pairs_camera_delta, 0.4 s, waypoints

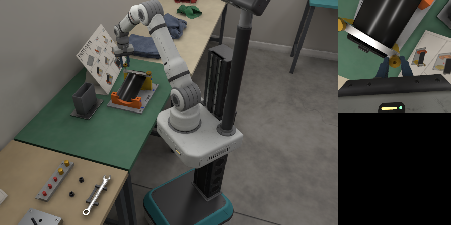R -263 -287 1796, -1 75 66, -94 22 -26, 27. Base. Camera 1134, 0 -75 -66

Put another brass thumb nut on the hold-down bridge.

position x=+1 y=+4 z=+3 rotation rx=-0.1 ry=+0.0 rz=+0.1 grip=-27 | base forward=+0 left=+0 turn_left=+0.0
